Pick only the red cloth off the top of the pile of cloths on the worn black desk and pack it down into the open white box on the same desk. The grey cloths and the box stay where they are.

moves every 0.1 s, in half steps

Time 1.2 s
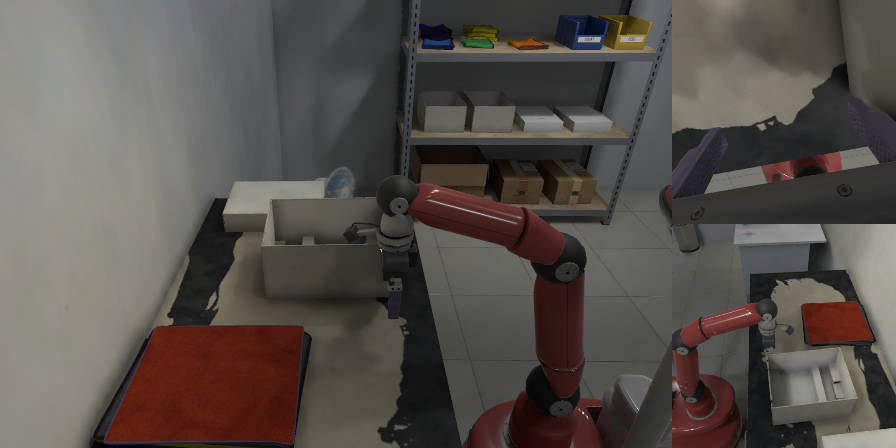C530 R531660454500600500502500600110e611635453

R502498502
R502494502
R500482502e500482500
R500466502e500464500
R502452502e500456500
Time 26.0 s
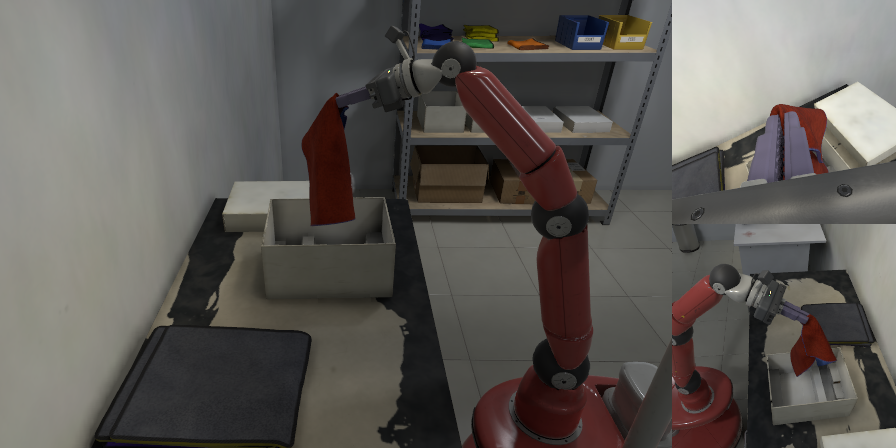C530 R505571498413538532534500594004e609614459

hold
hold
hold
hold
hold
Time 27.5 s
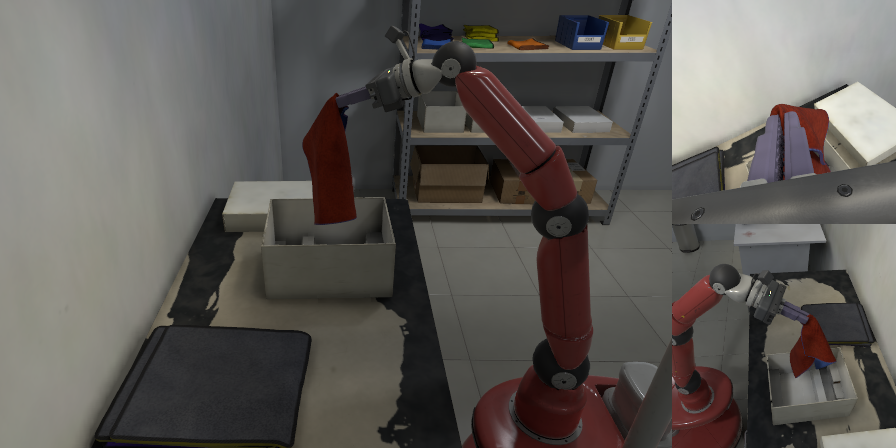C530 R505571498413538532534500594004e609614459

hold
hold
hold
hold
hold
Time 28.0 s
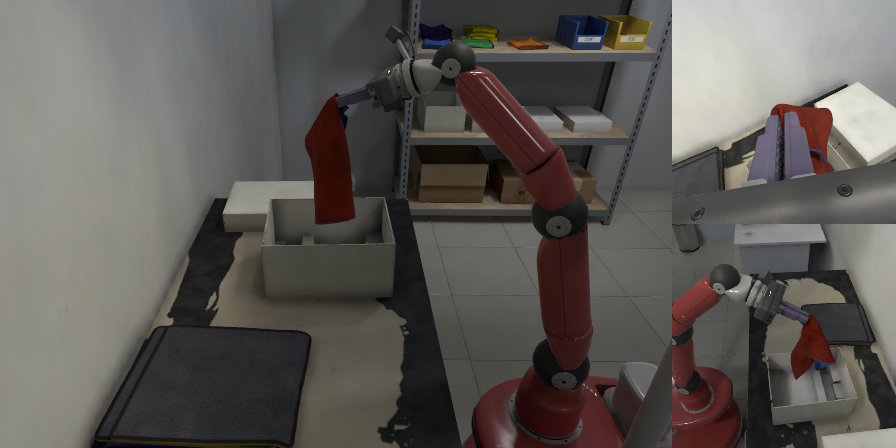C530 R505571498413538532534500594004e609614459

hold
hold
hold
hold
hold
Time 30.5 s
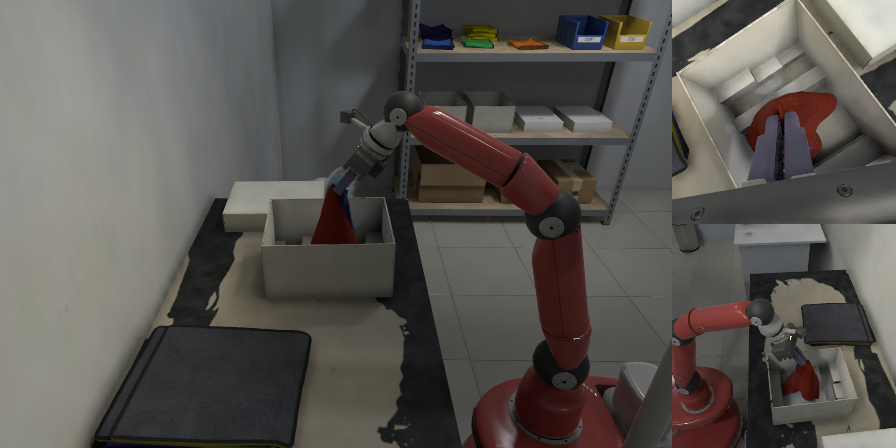C530 R504623498449584519534500594004e606615460

R502596502488500467500
R502596500489500469500
R502594500489500471500
R500588502489500471500
R500570502491500475500
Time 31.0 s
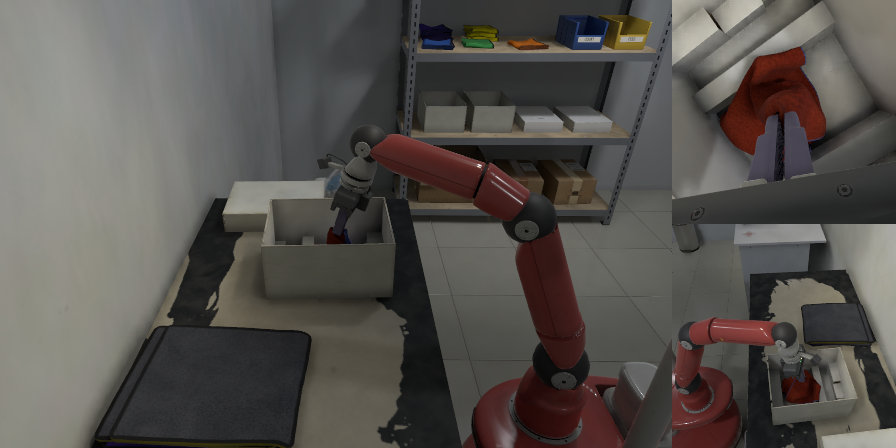C530 R504650499476597509534500594004e596618463

R502550500494500483500
R504524500497500492500
hold
hold
hold
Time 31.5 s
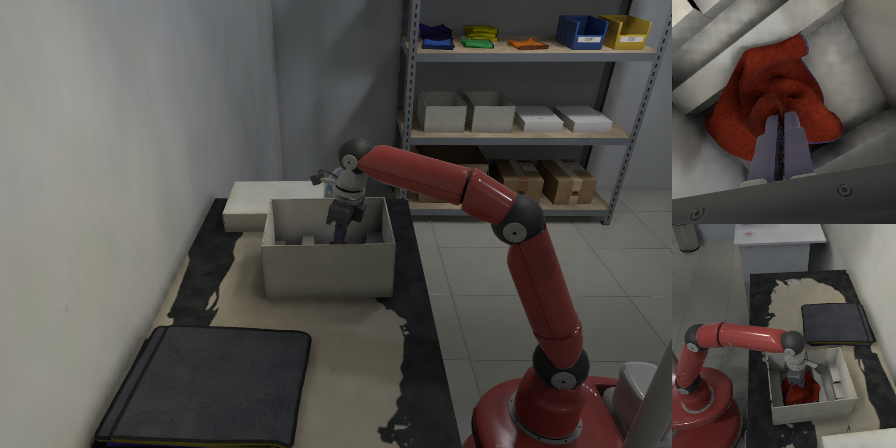C530 R504656499484598506534500594004e592620464

R500498500500500500536
hold
hold
hold
hold
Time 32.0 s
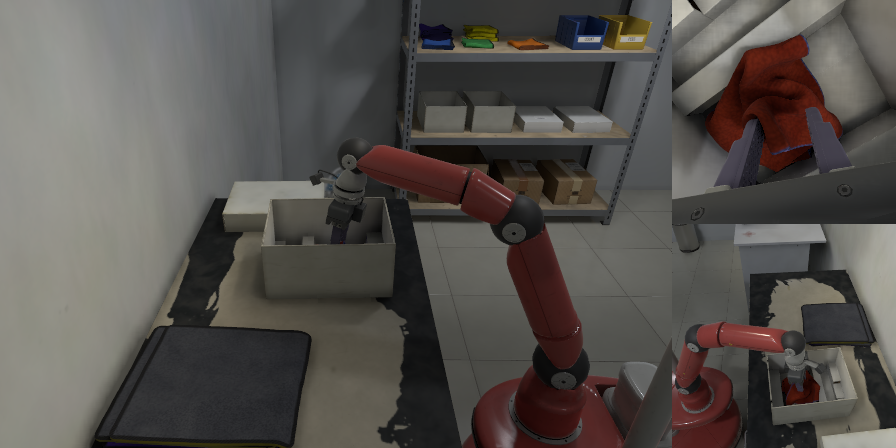C530 R504656498484598506534500594040e592620464

hold
R502496502500500500518
R506478499
R510454497500500500534
R512428497
R516414496500500502523
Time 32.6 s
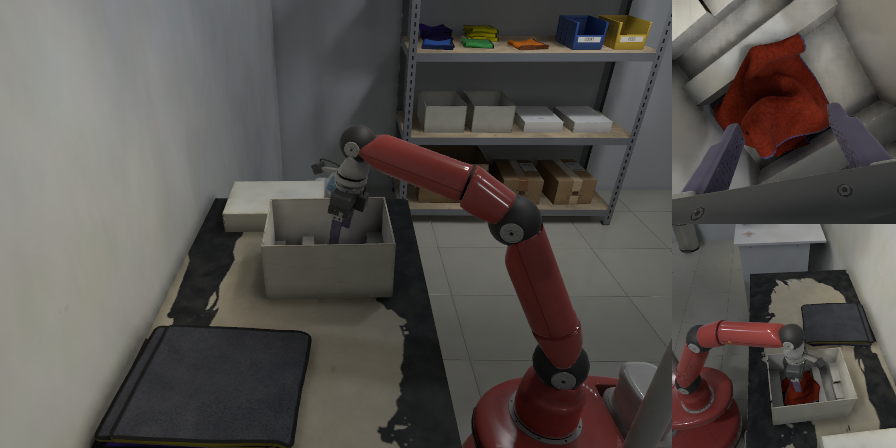C530 R505649498484598506534500594076e590621464

R523408493501500506500
R533406488503500508520
R541414486503500510500
R544426483505500512500
R539442486505500512500
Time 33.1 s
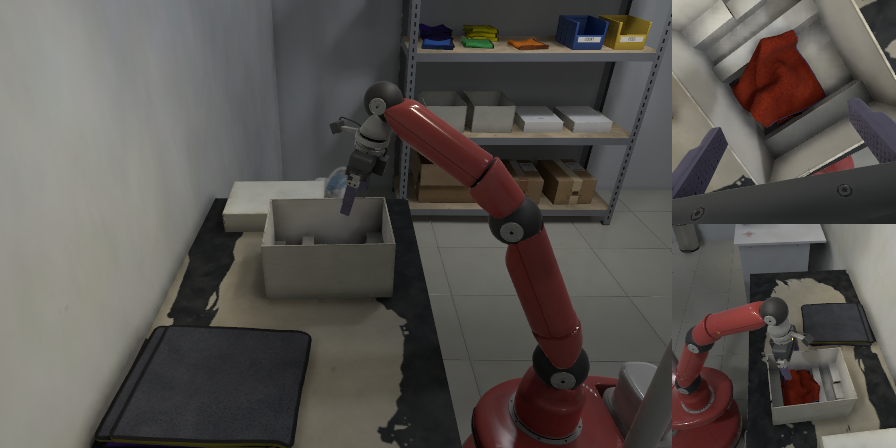C530 R514624495476597509534500594110e593620464

R527458491503500510500
R514480497
hold
hold
hold
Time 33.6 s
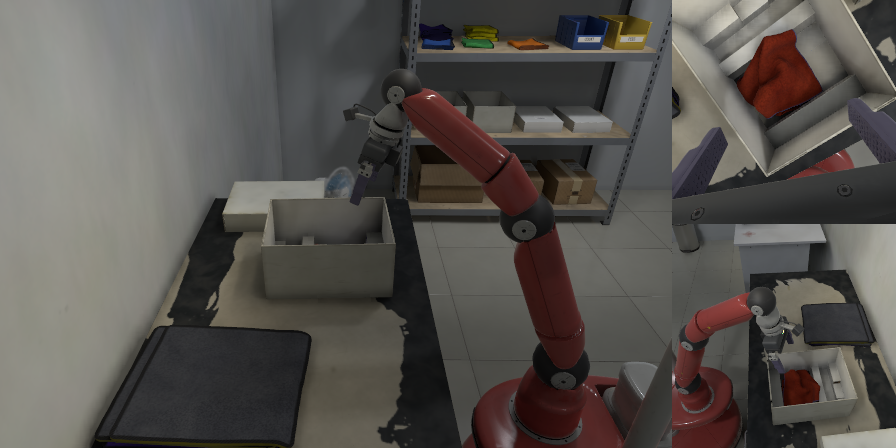C530 R517618493472595510534500594110e596618463

R502498502
hold
hold
hold
hold
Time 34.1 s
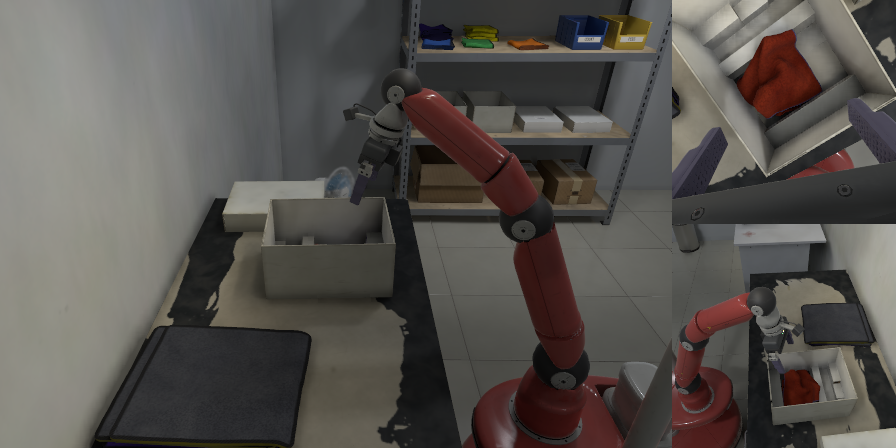C530 R517618493472595510534500594110e596618463

hold
hold
hold
hold
hold
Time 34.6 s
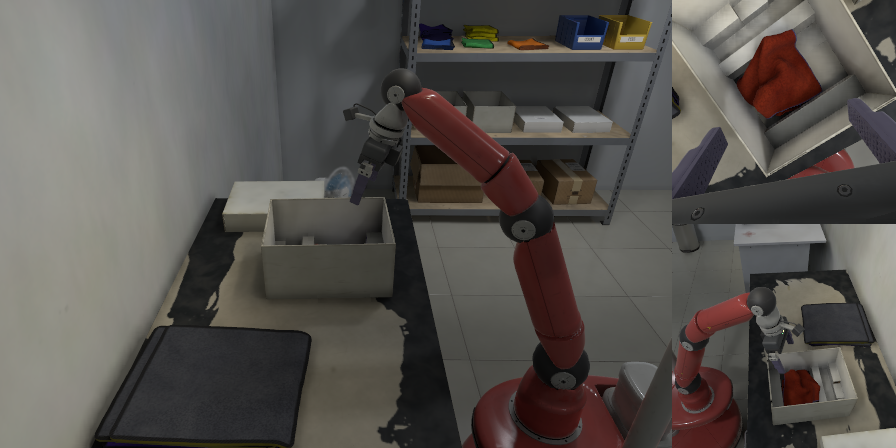C530 R517618493472595510534500594110e596618463

done
